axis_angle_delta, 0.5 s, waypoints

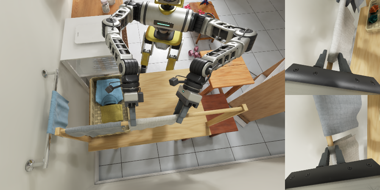R 725 -2 341, 80 29 -53, -49 -20 -85, 19. L 661 163 335, 78 -13 -61, -62 -25 -74, 36. Base. Camera 829 60 885, -38 -10 -92, -26 97 0

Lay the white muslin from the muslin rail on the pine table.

right position: 0.0 0.0 0.0; gripper: 1.7
left position: 0.5 0.2 -1.2
